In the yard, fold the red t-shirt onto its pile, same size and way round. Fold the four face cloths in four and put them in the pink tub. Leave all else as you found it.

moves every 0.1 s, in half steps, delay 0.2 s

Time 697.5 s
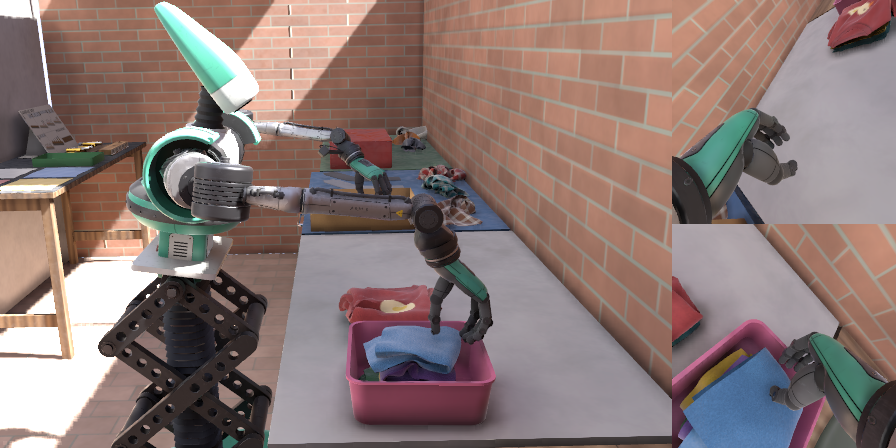C515 R546619511476597497596524513038t515520624i521573625m504573625r488574622l473576609e452556510 L522612718511599491427514566033t515477624i521430625m504429626r487429622l472427609e421559761

R502468499501500493500
R502464499500500491500
R500462500501500488500
R497462499502500486500
R494462496504502485500
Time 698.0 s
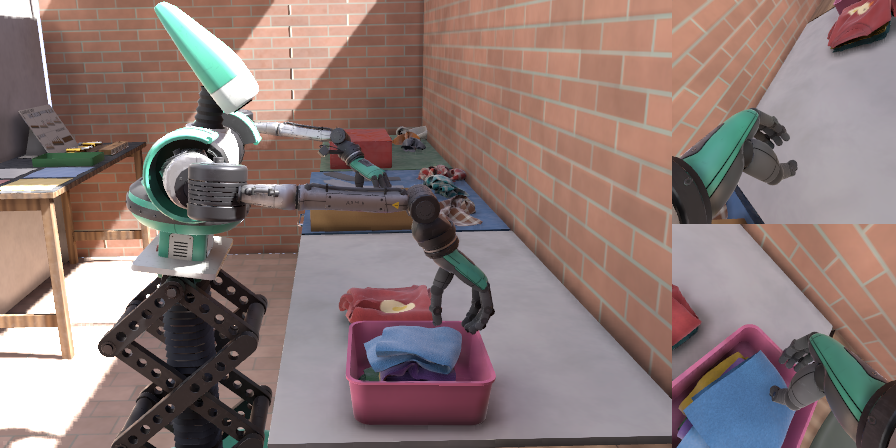C515 R547614511481598497597519513038t515520624i521573625m504573625r488574622l473576609e449556509 L522612718511599491427514566033t515477624i521430625m504429626r487429622l472427609e421559761

R488462495503506483500
R482462491502510481500
R479462488501512479500
R476468487502512481500
R479472488503512483500
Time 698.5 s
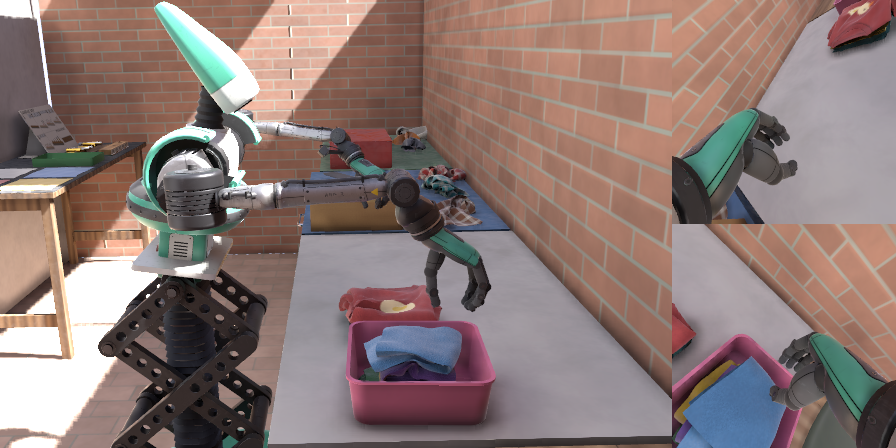C515 R545604510495600499599505510038t515520624i521573625m504573625r488574622l473576609e440558506 L522612718511599491427514566033t515477624i521430625m504429626r487429622l472427609e421559761

R481480489500510487500
R485486492499508489500
R491492495
hold
R500500500500500500500
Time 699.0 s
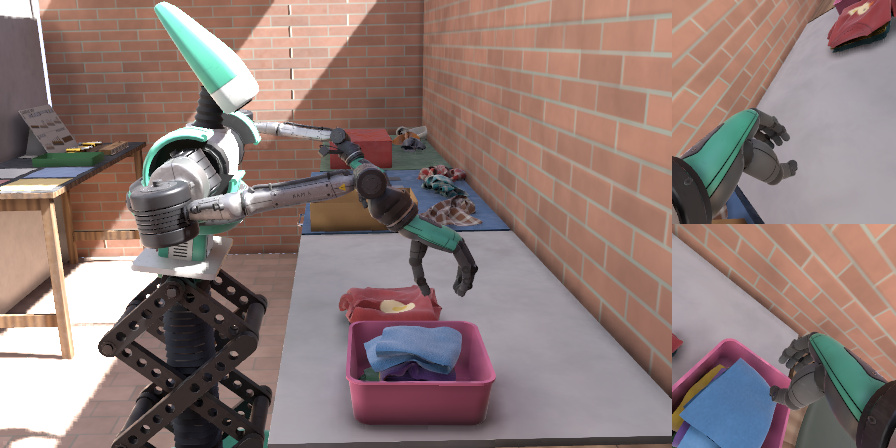C515 R541598507510600500600490500038t515520624i521573625m504573625r488574622l473576609e429564504 L522612718511599491427514566033t515477624i521430625m504429626r487429622l472427609e421559761

R501500502
hold
R496500502t500497500i500503500m500503500r500503500l500503500
R484500503501502493500t500494500i500506500m500506500r500506500l500505500
R468502507499506485500
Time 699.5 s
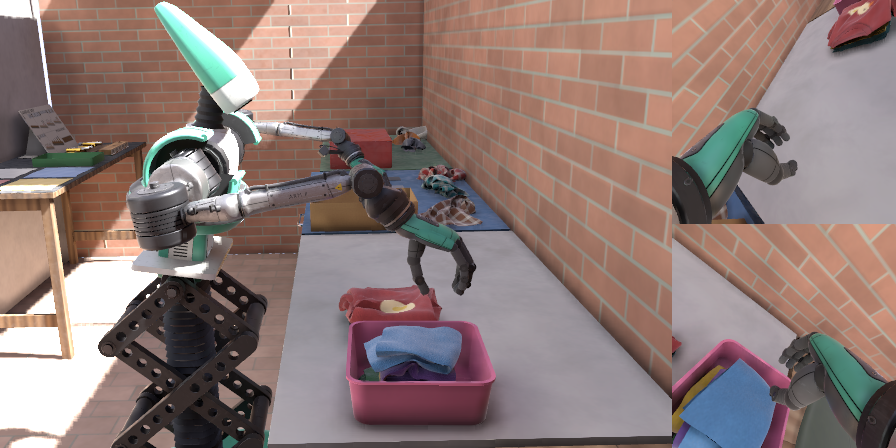C515 R540597507511599500599489499038t515520624i521573625m504573625r488574622l473576609e428564504 L522612718511599491427514566033t515477624i521430625m504429626r487429622l472427609e421559761

R452506510498508479500l500503500e427552506
R443510515498508474500e414566515
R439514516499510471500
R439518516499510470500
R438524515499510470500
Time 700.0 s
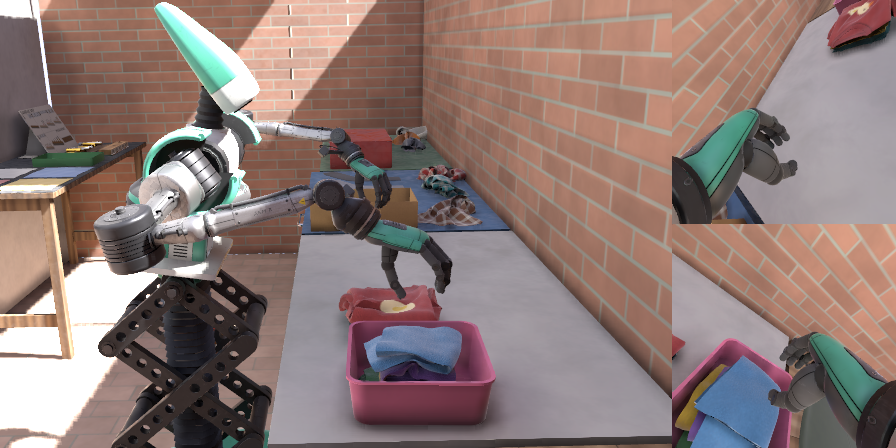C515 R530599510527596498596473494049t515515624i521579625m504579625r488580622l473582609e414574506 L522612717511599491427514566033t515477624i521430625m504429626r487429622l472427609e421559761

R441528515499510470500e407560556
R448532512498508472500e421556561
R457532512498506477500e431538556
R466528508498506481500e449520545
R476522505498504487500e463512534
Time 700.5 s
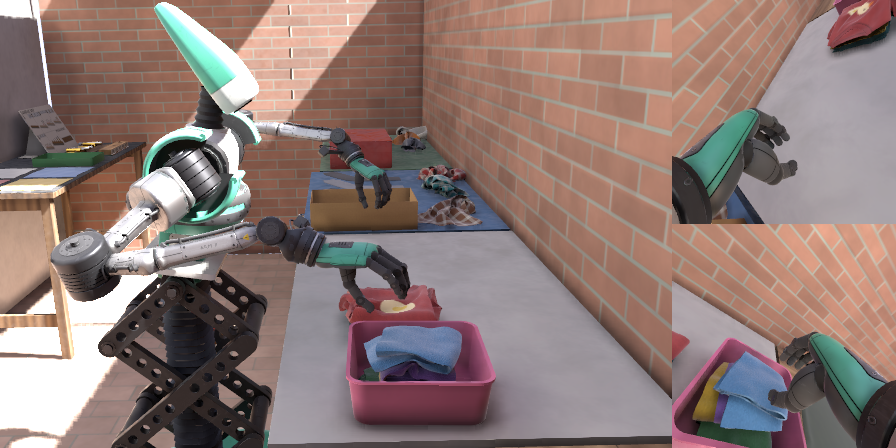C515 R517605513551585492584448487049t515515624i521579625m504579625r488580622l473582609e390589518 L522612718511599491427514566033t515477624i521430625m504429626r487429622l472427609e421559761

R487512504e482506518
R496504502499500498500e494500505
R500502500
hold
hold
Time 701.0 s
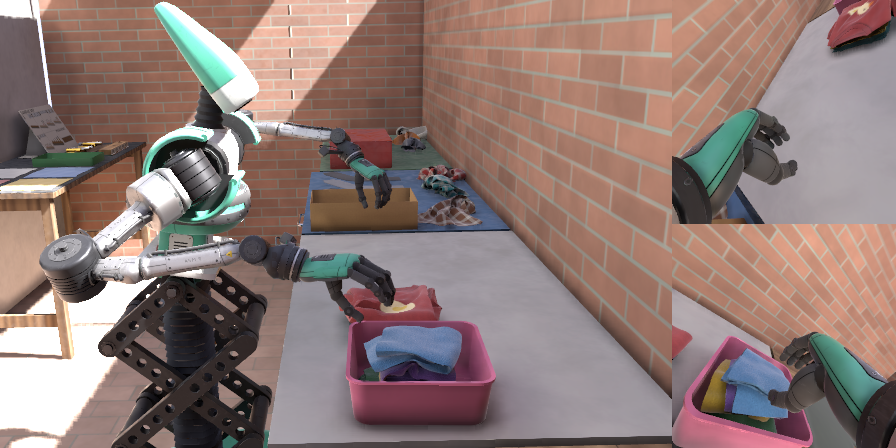C515 R512609514558581490579441486049t515515624i521579625m504579625r488580622l473582609e381593526 L522612718511599491427514566033t515477624i521430625m504429626r487429622l472427609e421559761

R504502503
R508506503501500502500e508494489
R513510505502500504500e514492484
R513514505500500504500e514492484
R514516506500500504500e515494486
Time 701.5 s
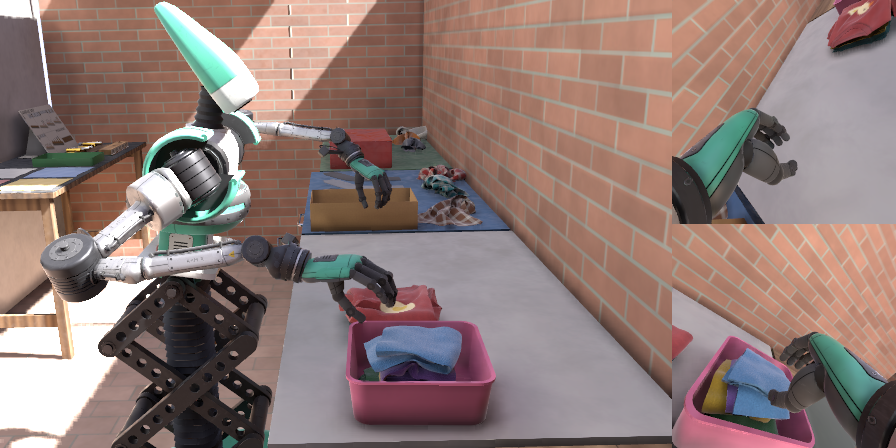C515 R513610515557581490580442485049t515515624i521579625m504579625r488580622l473582609e382592525 L522612718511599491427514566033t515477624i521430625m504429626r487429622l472427609e421559761

R513518505e516496488
R512516505501500502500e514494489
R512518505502500504500
R509520505
R508520503499500503500
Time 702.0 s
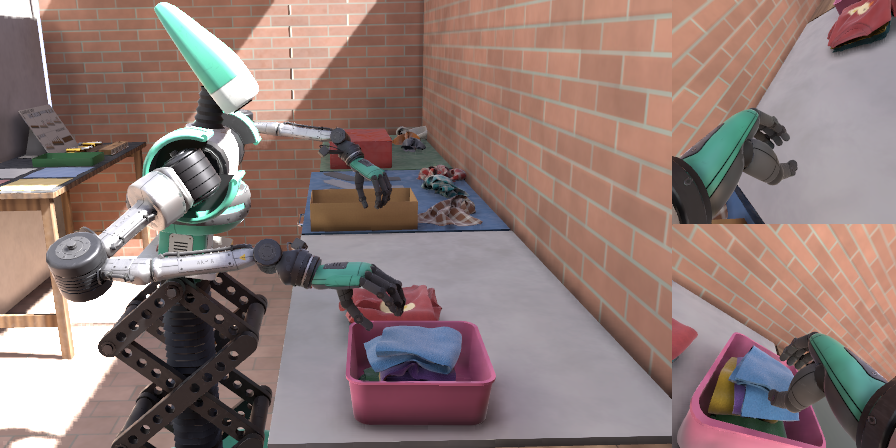C515 R517614516555583490582444485049t515515624i521579625m504579625r488580622l473582609e386591521 L522612718511599491427514566033t515477624i521430625m504429626r487429622l472427609e421559761

R506520504
R506520504501500502500e508498494
R505520502e507492492
R504518503e505492493
R503514501e504500498
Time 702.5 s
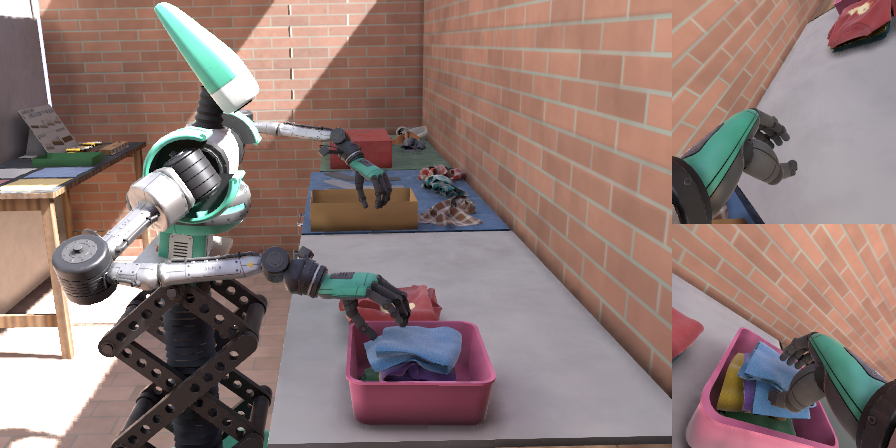C515 R519620517553584491583446485049t515515624i521579625m504579625r488580622l473582609e388592520 L522612718511599491427514566033t515477624i521430625m504429626r487429622l472427609e421559761

R500510500e503504501
R500504500e503502501
Re503502501
hold
hold
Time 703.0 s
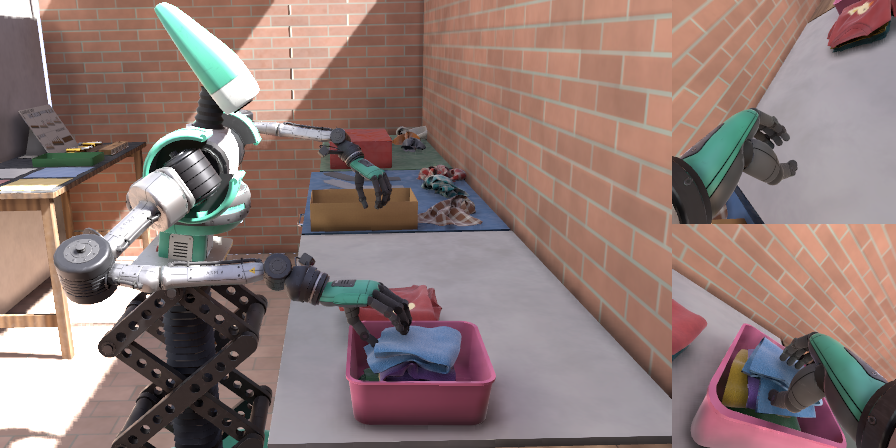C515 R519623517553585491583447485049t515515624i521579625m504579625r488580622l473582609e389591519 L522612718511599491427514566033t515477624i521430625m504429626r487429622l472427609e421559761

hold
R504498498
R506498499
R511498499499500498500
R513498498498500496500
R512498497499500494500
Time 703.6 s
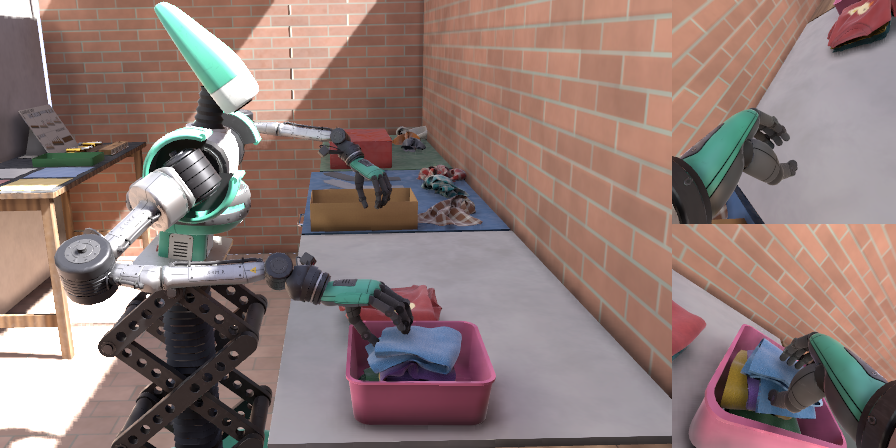C515 R520622517553584491583446485049t515515624i521579625m504579625r488580622l473582609e390591519 L522612718511599491427514566033t515477624i521430625m504429626r487429622l472427609e421559761

R513496498498500492500
R513496498497500490500
R513494498498500492500
R508496498499500494500t499500500
R505498497499500494500
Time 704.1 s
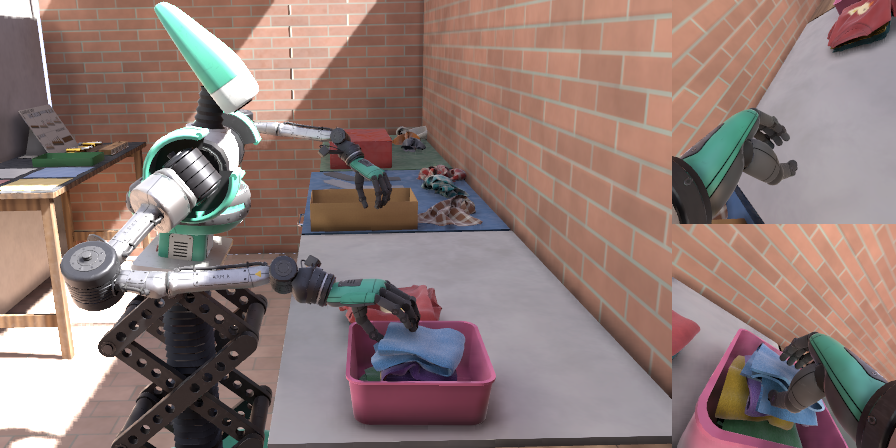C515 R523622517557581490580442486050t515514624i521579625m504579625r488580622l473582609e392595520 L522612718511599491427514566033t515477624i521430625m504429626r487429622l472427609e421559761

hold
R500498500
hold
Rt500501500
hold
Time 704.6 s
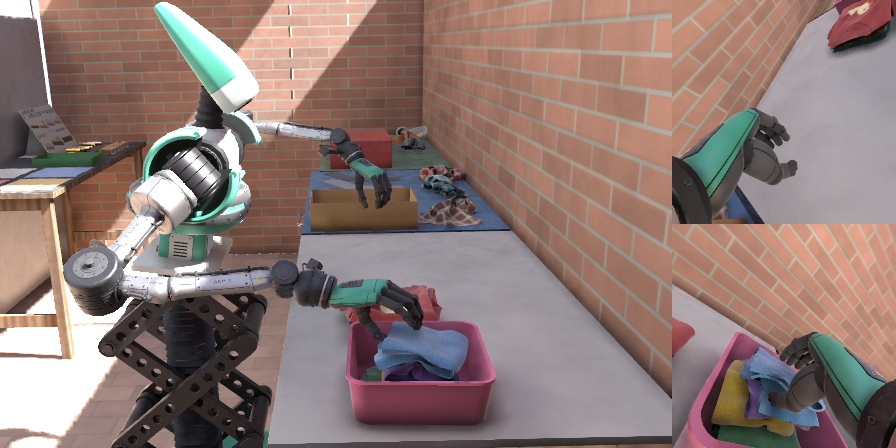C515 R525621517561579489577438486050t515514624i521579625m504579625r488580622l473582609e392597521 L522612718511599491427514566033t515477624i521430625m504429626r487429622l472427609e421559761

R500498500
R500494500499500498500
R502492499499500494500
R502490499498500492500
R504490498498500492500
R506488499498500492500
R508488498498500492500
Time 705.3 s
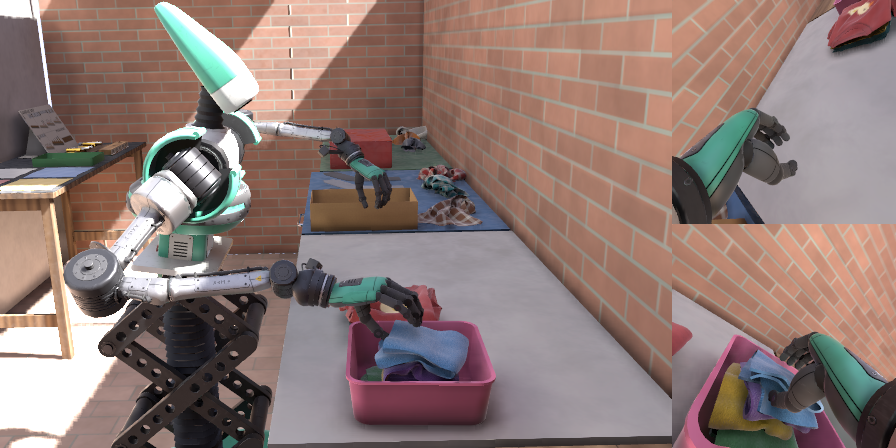C515 R525620516563577489575436486050t515514624i521579625m504579625r488580622l473582609e392599522 L522612718511599491427514566033t515477624i521430625m504429626r487429622l472427609e421559761

R509490500498500492500
R508490498500500491500
R508490498498500492500
R508492498499500494500
R506496499
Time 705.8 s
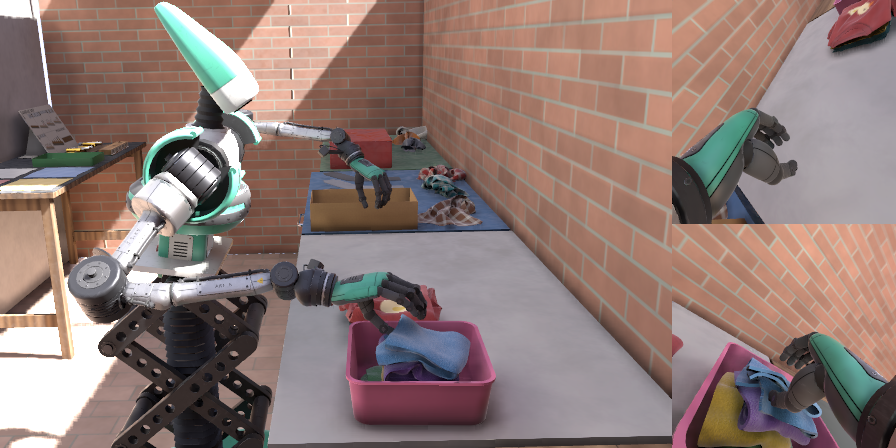C515 R527617516569572488571430487050t515514624i521579625m504579625r488580622l473582609e393603524 L522612718511599491427514566033t515477624i521430625m504429626r487429622l472427609e421559761

R504496498
R502498499499500498500
hold
hold
hold
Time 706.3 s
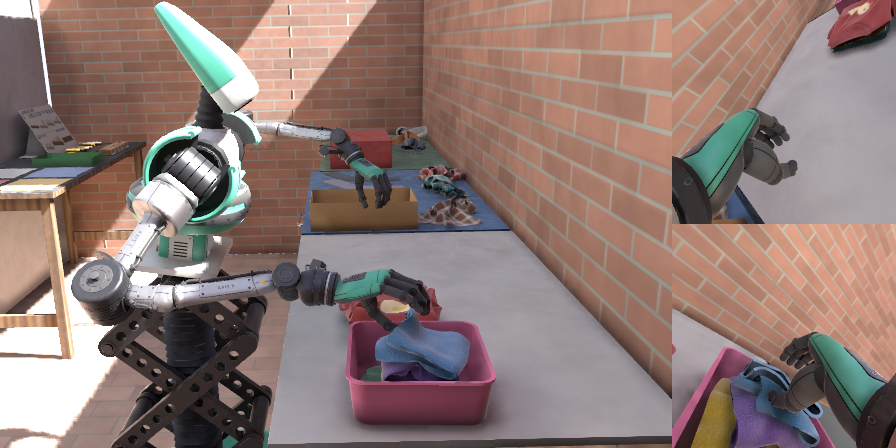C515 R529615516571569487568428488050t515514624i521579625m504579625r488580622l473582609e394604525 L522612718511599491427514566033t515477624i521430625m504429626r487429622l472427609e421559761

R496498500
R494496501
R492494502
R491492504
R489492505
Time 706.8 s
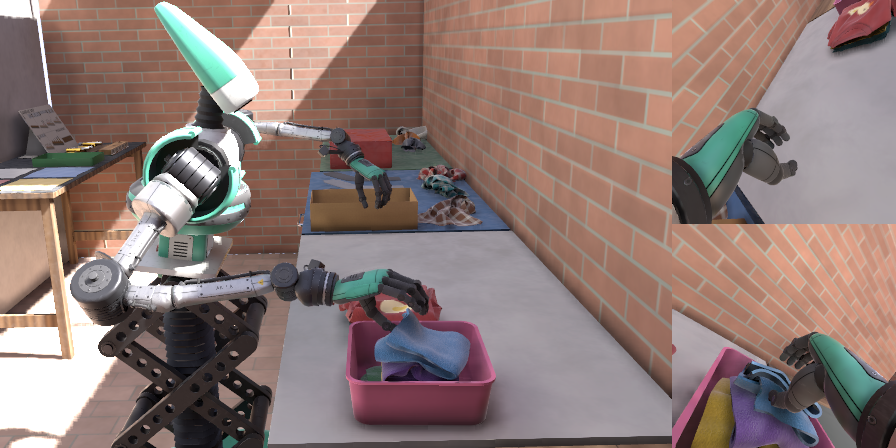C515 R528615516571569487568428488050t515514624i521579625m504579625r488580622l473582609e393604525 L522612718511599491427514566033t515477624i521430625m504429626r487429622l472427609e421559761

R490492503e491486495
R492494502
R495496503
hold
R500498500
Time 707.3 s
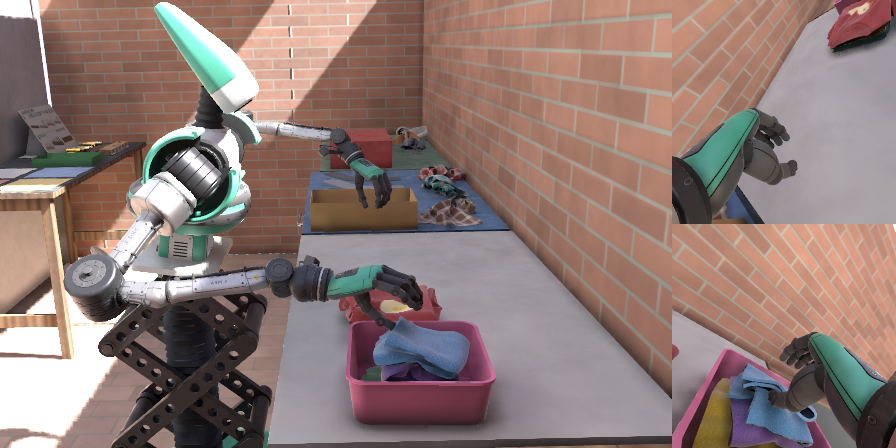C515 R526613517571569487568428488050t515514624i521579625m504579625r488580622l473582609e391602525 L522612718511599491427514566033t515477624i521430625m504429626r487429622l472427609e421559761

hold
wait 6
R496500502
R495502503499500498500
R494502505500500496500
R494504505500500496500
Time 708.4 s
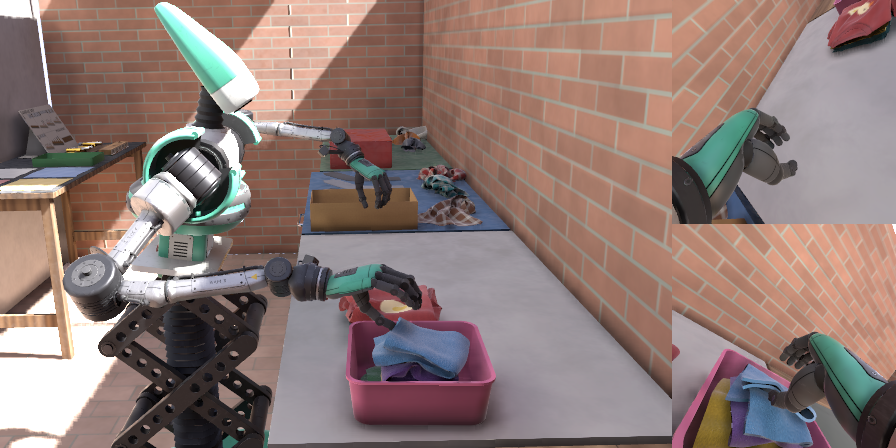C515 R525613517571569487568428488050t515514624i521579625m504579625r488580622l473582609e390602525 L522612718511599491427514566033t515477624i521430625m504429626r487429622l472427609e421559761

R496506506500500496500
R498506505
R502508504499500498500e500506504
R502508504499500498500e501504502
R504506503499500498500e502506504
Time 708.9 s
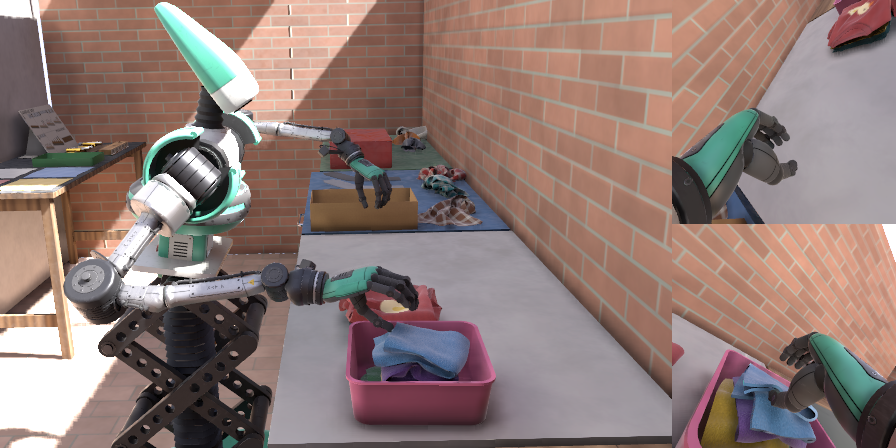C515 R524614518573567487566425488050t515514624i521579625m504579625r488580622l473582609e389605529 L522612718511599491427514566033t515477624i521430625m504429626r487429622l472427609e421559761

Re502506504
R501500502
hold
hold
hold
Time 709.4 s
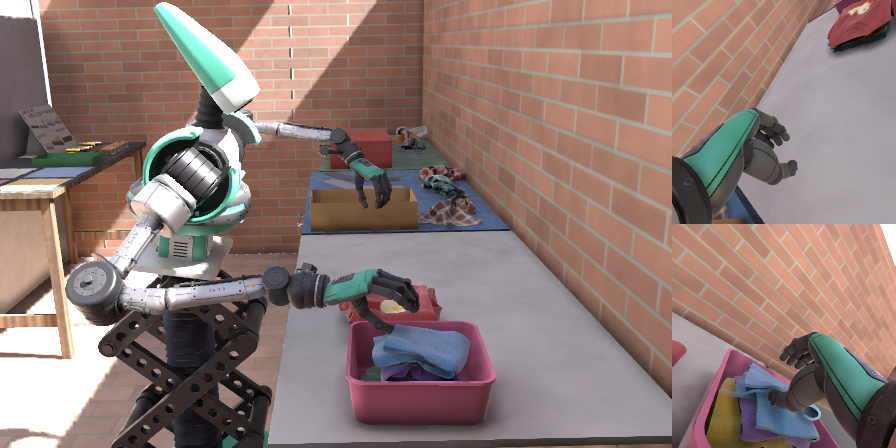C515 R525616519574566487565425488050t515514624i521579625m504579625r488580622l473582609e389607530 L522612718511599491427514566033t515477624i521430625m504429626r487429622l472427609e421559761

R494498501501502502500
R487496506502506504500e489492501
R485494510501510506500e489496505
R486492513501514506500e494504510
R489494514503520505500e501512511
R491494513501526506500e507494488
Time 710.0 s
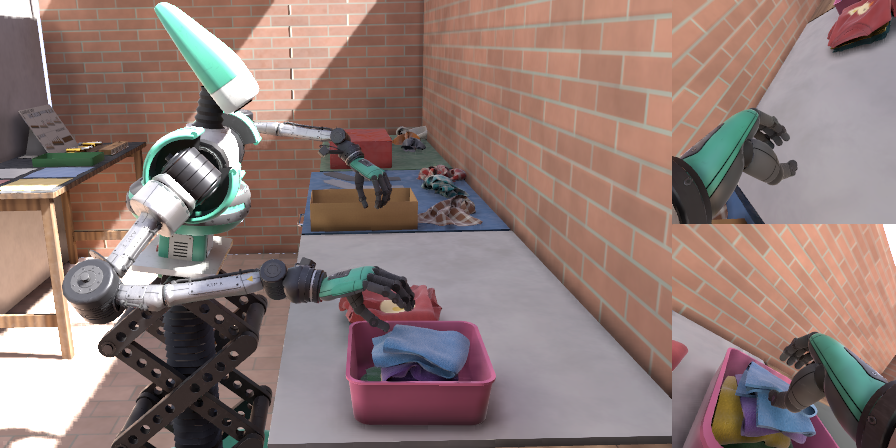C515 R522615520571568483566427485050t515514624i521579625m504579625r488580622l473582609e388606530 L522612718511599491427514566033t515477624i521430625m504429626r487429622l472427609e421559761

R494496510501528506500e522424427
R500494513501524502500e538394404
R503494516503522501500e555406417
R503496516504526503500e577418429
R502498519503530505500e597418435
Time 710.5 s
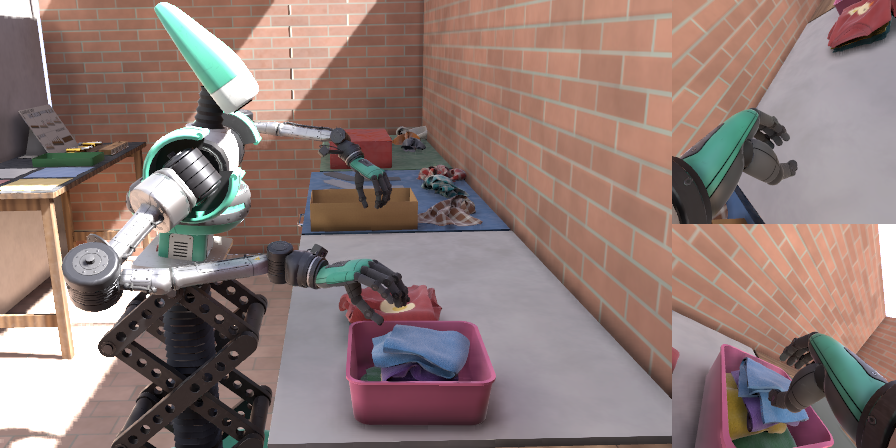C515 R520614523564571470564430469050t515514624i521579625m504579625r488580622l473582609e391595520 L522612717511599491427514566033t515477624i521430625m504429626r487429622l472427609e421559761

R503502521503530505500e612420446
R504502518503528505500e619422462
R505504515503528507500e625426477
R505504515503528507500e623432492
R507504514503526505500e613442503
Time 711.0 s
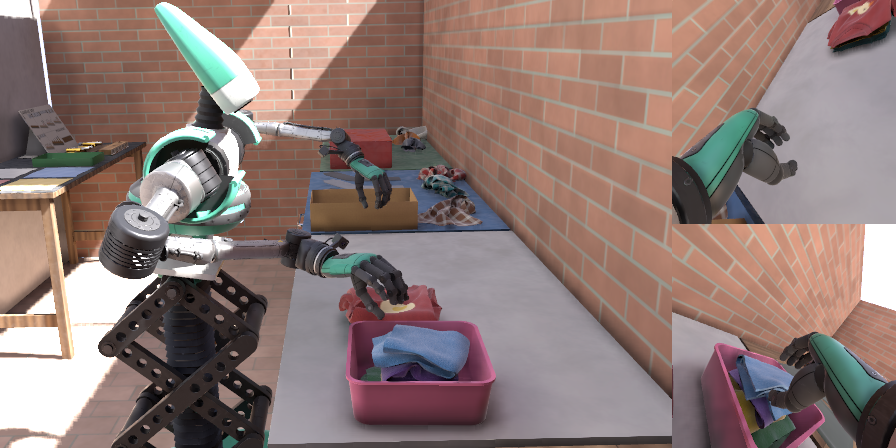C515 R521613527553574458556432452050t515514624i521579625m504579625r488580622l473582609e415575506 L522612718511599491427514566033t515477624i521430625m504429626r487429622l472427609e421559761

R506504513503522505500e590458512
R505504511503518505500e566476512
R503502507502512504500
R502502504
hold
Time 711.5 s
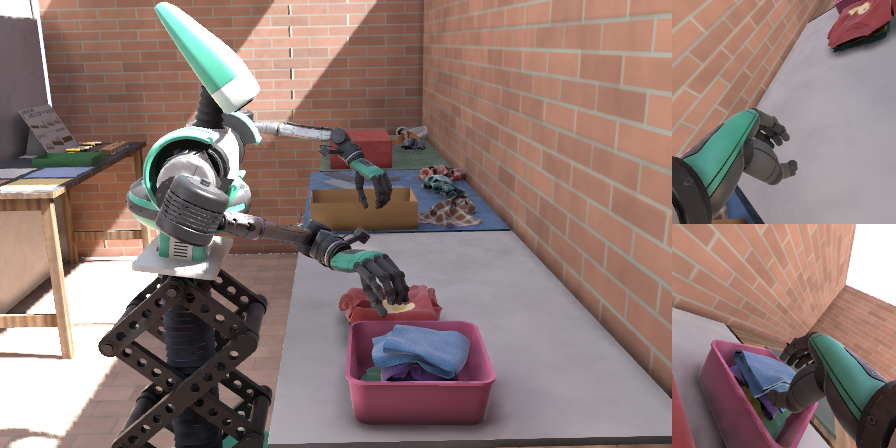C515 R522614530541577450547436440050t515514624i521579625m504579625r488580622l473582609e440563506 L522612718511599491427514566033t515477624i521430625m504429626r487429622l472427609e421559761

hold
R501502497501498502500
R502506495502492504500
R503508492504488505500
R503510492506486504500
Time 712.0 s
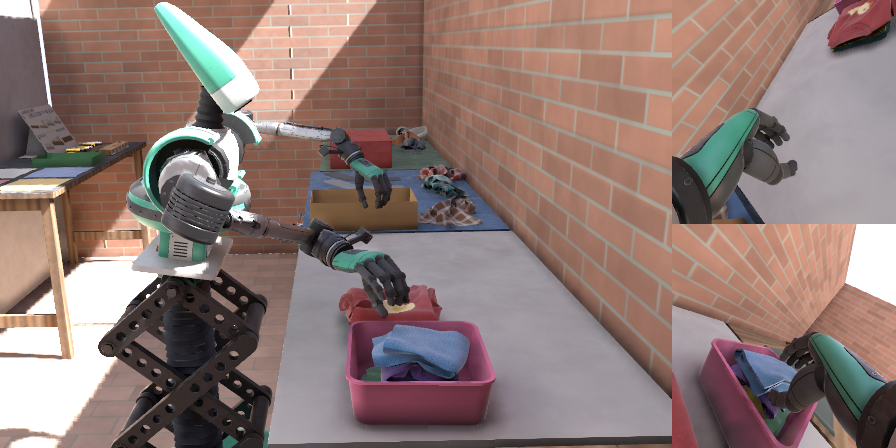C515 R522615530540577450548436440050t515514624i521579625m504579625r488580622l473582609e442562507 L522612718511599491427514566033t515477624i521430625m504429626r487429622l472427609e421559761

R503512492506486504500
R503512492504488505500
R504512494504488505500
R505512493504490505500
R504516494504492505500
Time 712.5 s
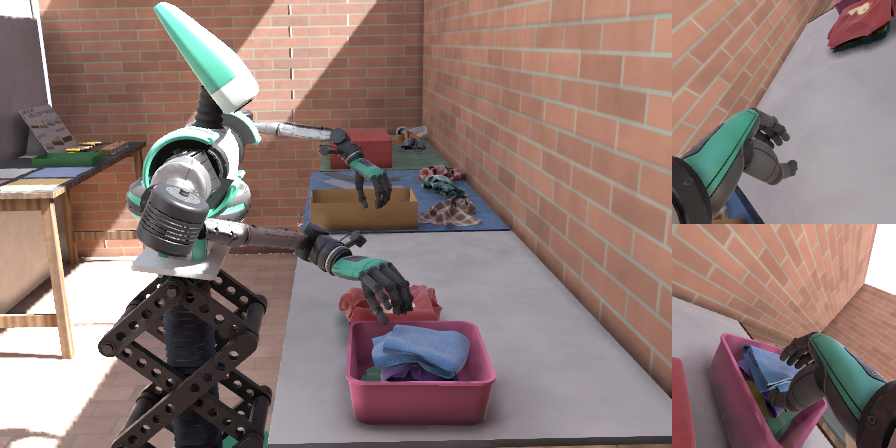C515 R523618528542581459557441443050t515514624i521579625m504579625r488580622l473582609e432566505 L522612718511599491427514566033t515477624i521430625m504429626r487429622l472427609e421559761

R505516496504492503500
R505516497504492503500
R507514497
R508508494500498500500
R508504494
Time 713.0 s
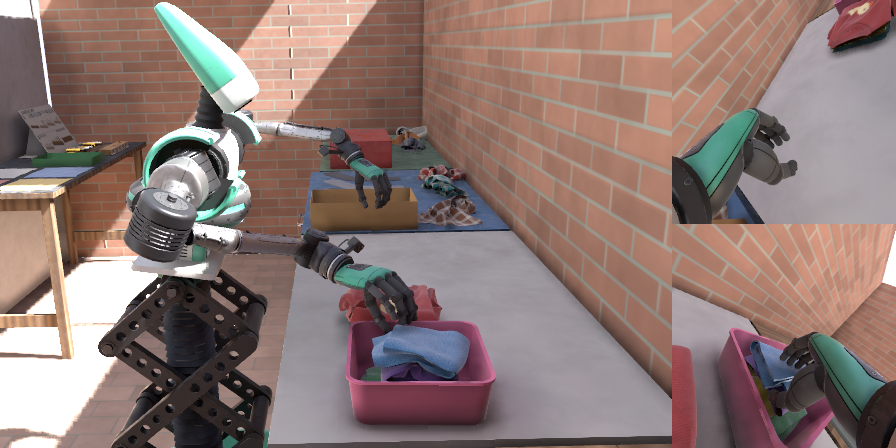C515 R524622527542584465564445445050t515514624i521579625m504579625r488580622l473582609e427568505 L522612718511599491427514566033t515477624i521430625m504429626r487429622l472427609e421559761

R508502494499500498500
R510502493498500496500
R508502494496500497500
R507500497
R504498498499500498500
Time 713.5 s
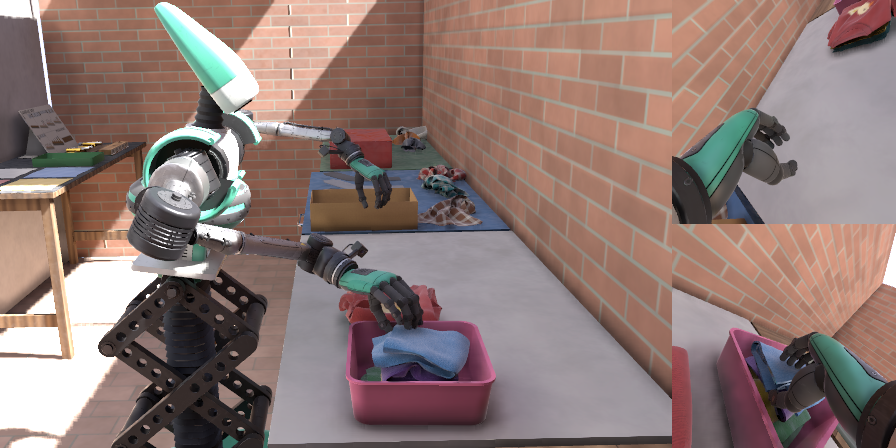C515 R527624525543583464563444446050t515514624i521579625m504579625r488580622l473582609e428568505 L522612718511599491427514566033t515477624i521430625m504429626r487429622l472427609e421559761

hold
hold
hold
R496500502
R495498503
R493496503499500498500
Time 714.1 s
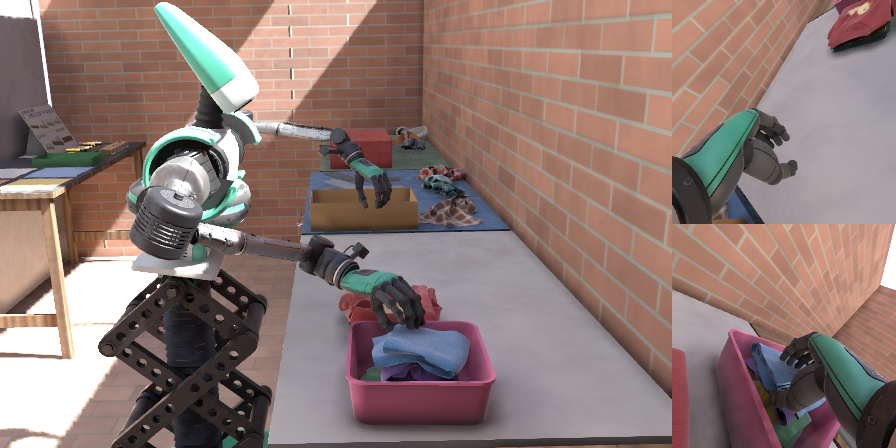C515 R527623525544582463562443447050t515514624i521579625m504579625r488580622l473582609e429567505 L522612718511599491427514566033t515477624i521430625m504429626r487429622l472427609e421559761

R493494503496500497500
R496494502
R500494500496500497500
R505494496498500496500
R508496494498500496500
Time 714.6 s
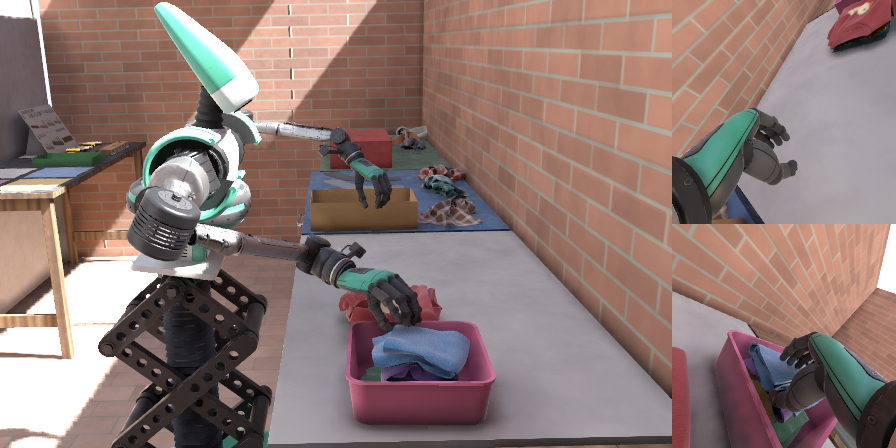C515 R526622526545581462562441448050t515514624i521579625m504579625r488580622l473582609e428568505 L522612718511599491427514566033t515477624i521430625m504429626r487429622l472427609e421559761

R510494493498500496500
R508494494496500497500
R506492495496500497500
R506494495498500496500
R506494495498500496500
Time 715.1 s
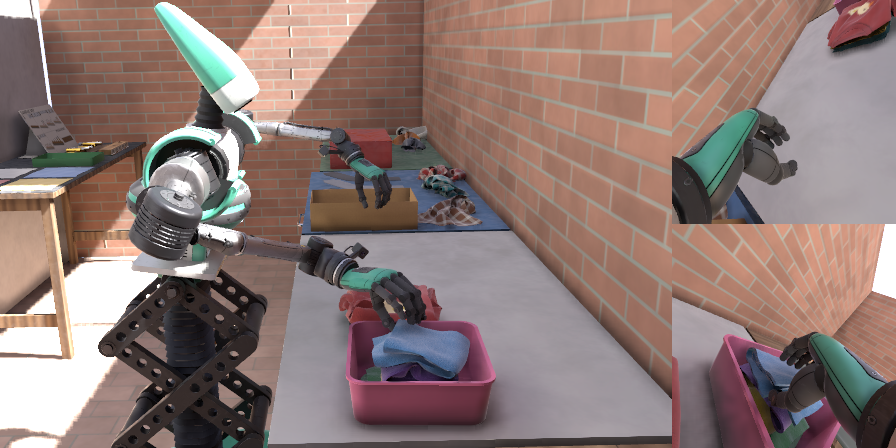C515 R528621524547578460560438449050t515514624i521579625m504579625r488580622l473582609e429567505 L522612718511599491427514566033t515477624i521430625m504429626r487429622l472427609e421559761

R506494495
R505496497499500498500
R504496498499500498500
hold
hold
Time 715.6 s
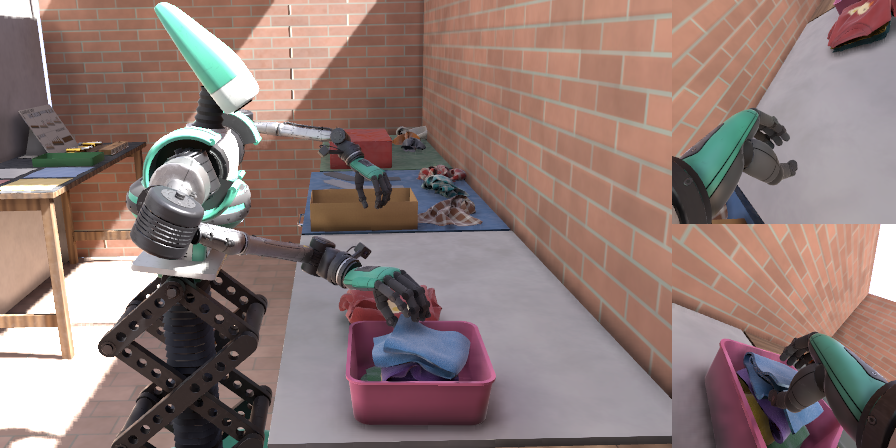C515 R530620523549577459559436450050t515514624i521579625m504579625r488580622l473582609e430567505 L522612718511599491427514566033t515477624i521430625m504429626r487429622l472427609e421559761

hold
R498500501t500505500i500495500m500495500r500495500l500494500
hold
R499502503t500505500i500495500m500495500r500495500l500494500
R497502504t500504500i500495500m500495500r500495500l500494500
R497502504t500504500i500495500m500495500r500495500l500494500
R497502504t500504500i500495500m500495500r500495500l500495500
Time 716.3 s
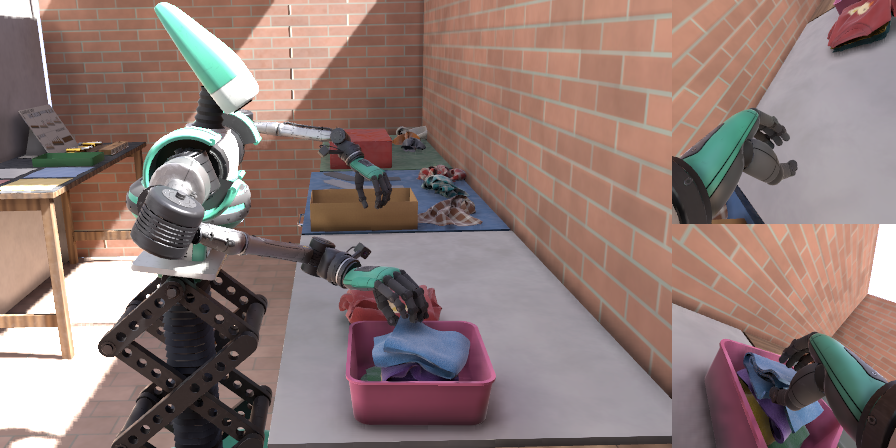C515 R530620523549577459558436450039t515519624i521574625m504574625r488575622l473575609e430567505 L522612718511599491427514566033t515477624i521430625m504429626r487429622l472427609e421559761

R498504505t500504500i500495500m500495500r500495500l500495500
R496504506t500504500i500495500m500495500r500495500l500495500
Rt500505500i500495500m500495500r500495500l500495500
R497502504t500505500i500495500m500495500r500495500l500496500
R497502504t500505500i500495500m500495500r500495500l500496500
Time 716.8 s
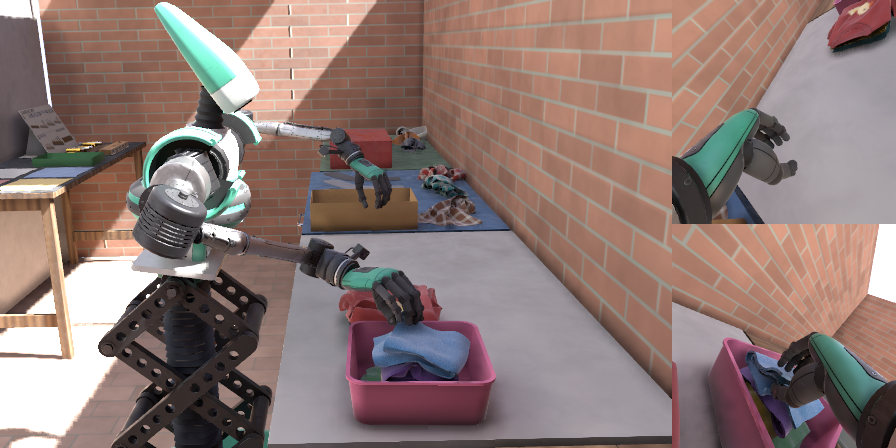C515 R529620524549577459558436450026t515525625i521566625m504566625r488566622l473566609e431567505 L522612718511599491427514566033t515477624i521430625m504429626r487429622l472427609e421559761

R497502504t500505500i500495500m500495500r500495500l500496500
Rt500505500i500495500m500495500r500495500l500496500
R498500501t500505500i500495500m500495500r500495500l500496500
Rt500506500i500495500m500495500r500495500l500496500
Rt500506500i500494500m500495500r500494500l500496500
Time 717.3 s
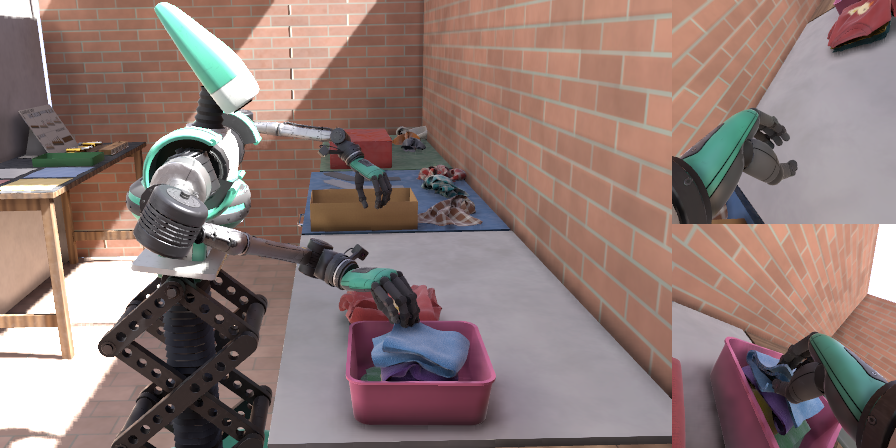C515 R528621525549577459558436450011t515532625i521558626m504558625r488559622l473560609e431567505 L522612718511599491427514566033t515477624i521430625m504429626r487429622l472427609e421559761

R500500500t500507500i500494500m500494500r500494500l500496500
Rt500509499i500492499m500494499r500494500l500496500
Rt500505499i500492498m500493499r500494499l500496500
Rt500514496i499492497m500496498l500494500
Rt502529489i498484494m500492495
